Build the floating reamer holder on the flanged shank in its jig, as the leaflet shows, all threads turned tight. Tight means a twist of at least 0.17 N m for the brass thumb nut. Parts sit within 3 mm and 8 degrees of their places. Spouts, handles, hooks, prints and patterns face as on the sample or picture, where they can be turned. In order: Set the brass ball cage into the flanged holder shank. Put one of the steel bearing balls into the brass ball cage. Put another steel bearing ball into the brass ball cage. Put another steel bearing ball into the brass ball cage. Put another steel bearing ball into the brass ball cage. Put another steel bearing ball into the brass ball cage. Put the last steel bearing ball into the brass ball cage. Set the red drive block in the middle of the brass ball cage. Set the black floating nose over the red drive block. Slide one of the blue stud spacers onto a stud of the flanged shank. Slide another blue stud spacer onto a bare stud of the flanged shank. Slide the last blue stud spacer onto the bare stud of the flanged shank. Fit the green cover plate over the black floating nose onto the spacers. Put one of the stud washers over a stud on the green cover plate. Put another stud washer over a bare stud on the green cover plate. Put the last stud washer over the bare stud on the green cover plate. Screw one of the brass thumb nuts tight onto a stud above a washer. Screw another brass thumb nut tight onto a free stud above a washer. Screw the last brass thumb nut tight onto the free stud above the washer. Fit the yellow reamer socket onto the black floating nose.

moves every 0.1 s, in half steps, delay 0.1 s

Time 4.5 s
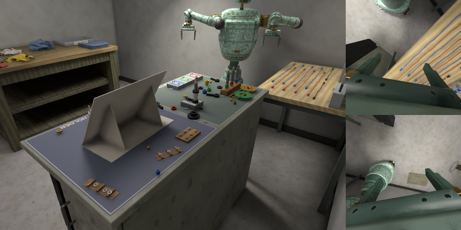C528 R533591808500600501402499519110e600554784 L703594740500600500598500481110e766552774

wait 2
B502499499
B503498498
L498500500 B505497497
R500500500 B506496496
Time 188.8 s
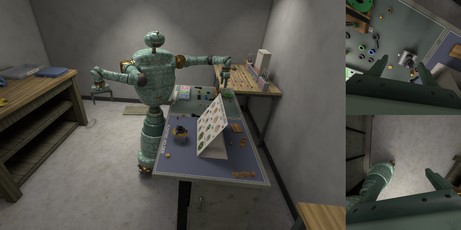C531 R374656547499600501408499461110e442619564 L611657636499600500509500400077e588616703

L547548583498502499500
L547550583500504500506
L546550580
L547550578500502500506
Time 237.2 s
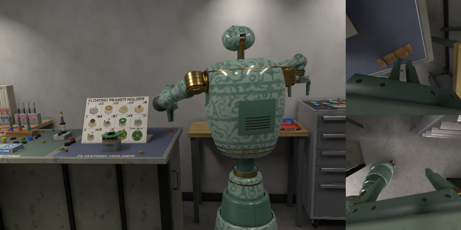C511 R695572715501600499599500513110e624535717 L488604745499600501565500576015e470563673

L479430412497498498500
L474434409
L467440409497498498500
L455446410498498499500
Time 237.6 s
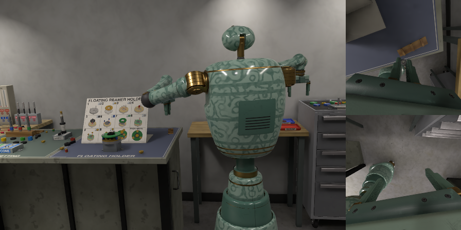C511 R695572715501600499599500513110e624535717 L483589726499600501565500576015e456552658

L448454410498496499500
L439464410
L433472413498496499500
L427480414
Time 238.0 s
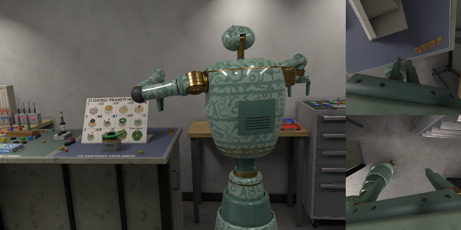C511 R695572715501600499599500513110e624535717 L471581707500600501563500578015e448542637

L423484417498498499500
L421488417
L420492419500498500500
L421496420
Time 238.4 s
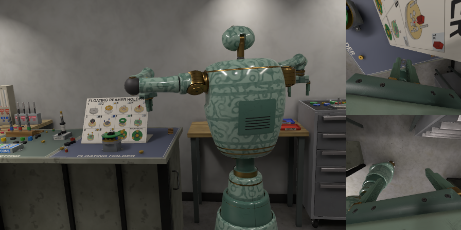C511 R695572715501600499599500513110e624535717 L454578689501600500562499579015e448524614

L421498420
L422502418499500502500
L422504418
L423508417
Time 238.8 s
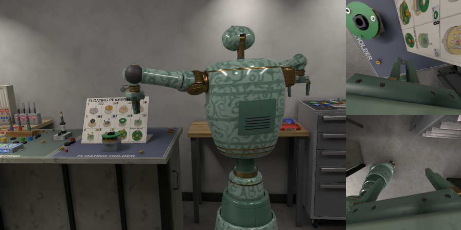C511 R695572715501600499599500513110e624535717 L437578672500600500561500579015e453514600

L425514418500502500500e518498457
L430524418499504502500
L435536424499504502500
L452552440499504502500
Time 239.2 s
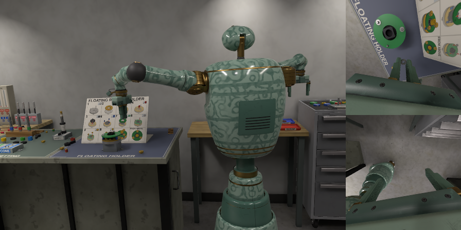C511 R695572715501600499599500513110e624535717 L421583654500600500562499578015e457514592

L468564459
L486556480
L496538495500502500500
L502518501
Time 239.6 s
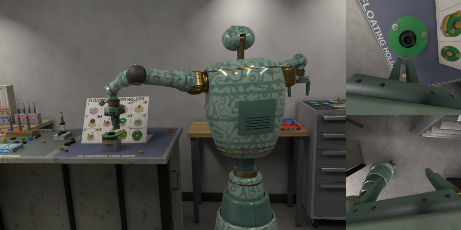C511 R695572715501600499599499513110e624535717 L415595647500600500564500577015e456517592

hold
hold
hold
hold
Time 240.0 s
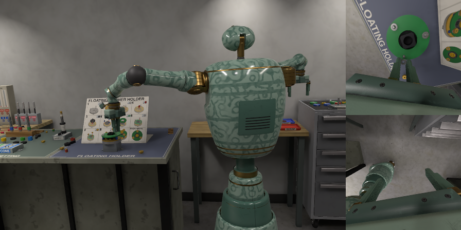C511 R695572715501600499599499513110e624535717 L415596647500600500564500577015e456518592

hold
hold
hold
L502500501
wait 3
L495502501
L490508506
